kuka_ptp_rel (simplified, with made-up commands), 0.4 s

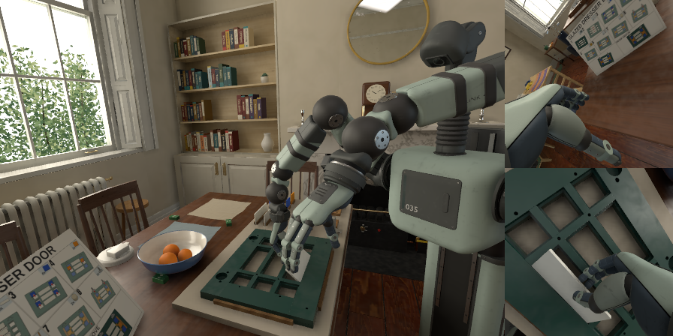R joints 136 -10 -32 120 -36 -23 44, 381 -246 78, -43 52 -73, 50 -54 -68, 14, tips 13 27 104, 20 53 106, 5 53 105, -8 35 50. L joints 157 0 30 95 29 -25 3, 554 71 303, 0 0 -100, -100 0 0, 81, tips 13 10 103, 18 -89 104, 3 -89 105, -11 -90 102. Torso joints 643. Base. Camera 802 386 539, -42 -88 -23, -90 44 -6

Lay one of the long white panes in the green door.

R: PTP_REL {A1 0.81, A2 -2.34, A3 5.29, A4 3.83, A5 10.98, A6 10.70, A7 0.59}
R: GRIP(13.5)
R: SET_thumb({thumb_x -0.1, thumb_y 0.7, thumb_z 1.0})
R: SET_index({index_x 0.0, index_y -1.2, index_z 0.1})
R: SET_middle({middle_x 0.1, middle_y -1.0, middle_z 0.3})
R: SET_ring({ring_x 0.0, ring_y -1.3, ring_z 2.5})
